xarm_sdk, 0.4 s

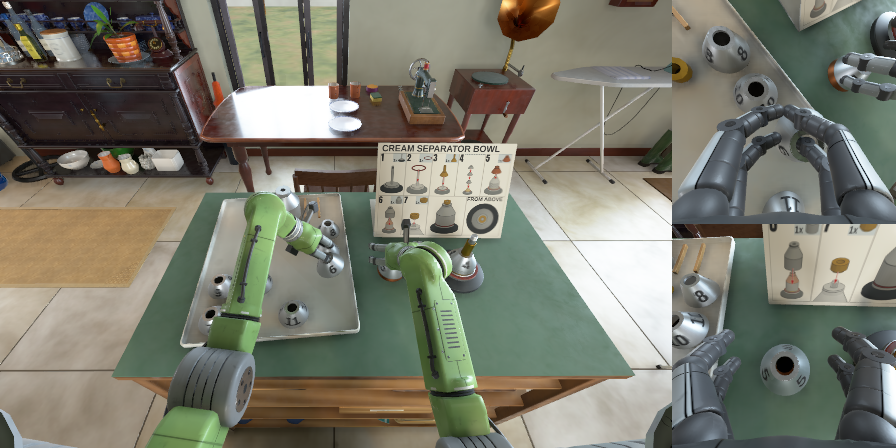R 600 -167 81, 71 2 -71, 4 -100 0, 109, tips 19 -63 147, 18 62 147, -18 62 147, -18 -63 147. L 593 32 92, 27 -44 -86, -59 -78 21, 0, tips 18 6 146, 18 -8 146, -18 -10 146, -18 9 145. Base. Camera 114 -1 693, 70 0 -72, 0 -100 0
right.set_servo_cartesian([599.7, -166.6, 80.8, 179.7, -44.9, 2.4])
right.set_gripper_position(736)
right.move_thumb(18.6, -63.1, 146.5)
right.move_index(18.4, 62.1, 147.1)
right.move_middle(-18.4, 62.1, 147.0)
right.move_ring(-18.4, -62.8, 147.0)
left.set_servo_cartesian([592.7, 32.3, 92.2, 165.9, -28.2, -30.3])
left.set_gripper_position(0)
left.move_thumb(18.4, 5.6, 146.0)
left.move_index(18.4, -7.5, 146.1)
left.move_middle(-18.4, -10.3, 145.6)
left.move_ring(-18.4, 9.3, 145.3)
base.move(0.0, 0.0, 0.0)

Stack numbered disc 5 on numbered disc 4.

right.set_servo_cartesian([600.0, -166.6, 58.7, 179.7, -45.0, 2.4])
right.set_gripper_position(738)
right.move_index(18.4, 62.5, 147.0)
right.move_middle(-18.4, 62.5, 146.9)
right.move_ring(-18.4, -62.5, 146.9)
left.set_servo_cartesian([592.9, 32.2, 92.1, 165.9, -28.1, -30.3])
left.move_thumb(18.4, 3.4, 144.3)
left.move_index(18.4, -4.1, 144.9)
left.move_middle(-18.4, -8.0, 144.8)
left.move_ring(-18.4, 7.0, 144.4)
